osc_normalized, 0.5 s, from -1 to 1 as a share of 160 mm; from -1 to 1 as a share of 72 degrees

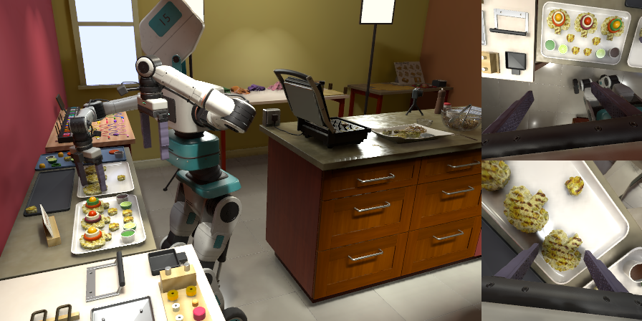R 447 -72 35, -9 -5 -99, -45 90 0, 101. L 330 339 277, 0 0 -100, 0 -100 0, 128. Base. Camera 749 1414 648, -54 -77 -34, -82 57 0

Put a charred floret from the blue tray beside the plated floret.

[-0.093, -0.514, 0.221, 0.009, -0.018, 0.110, 0.34, 0.000, 0.000, 0.000, 0.000, 0.000, 0.000, -1.00, 0.000, 0.000, 0.000]
